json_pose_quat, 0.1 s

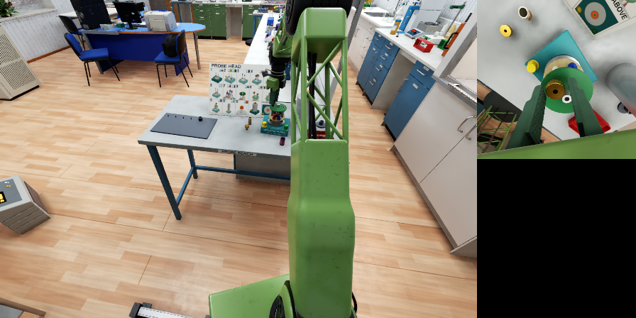R 932 -222 161, 0 0 -100, 65 -76 0, 33. Base. Camera 20 176 679, 71 -16 -69, -22 -97 0
{"arm": {"position": [0.932, -0.222, 0.161], "rotation": [0.000, -0.937, -0.349, 0.000], "gripper": 0.033}, "base": [0.000, 0.000, 0.000]}

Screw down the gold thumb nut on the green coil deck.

{"arm": {"rotation": [0.000, -0.864, -0.503, 0.000]}}
